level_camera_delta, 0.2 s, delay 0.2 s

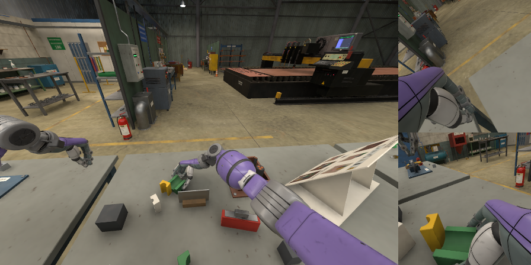R -93 501 398, -44 73 -52, -76 1 65, 36, tips 15 12 124, 15 83 126, 6 44 74, -10 40 66. L -419 350 363, 0 100 0, 5 0 -100, 0, tips 15 -44 124, 24 -53 126, 6 -51 125, -10 -41 60. Base. Head -5 31. Camera 519, 0 51 86, 100 0 0

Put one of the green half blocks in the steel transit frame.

R509489507515500486482t502532493i503469493m500500495r500500495 L500500500t500497499i500502499m500502499r500500500 B500500500
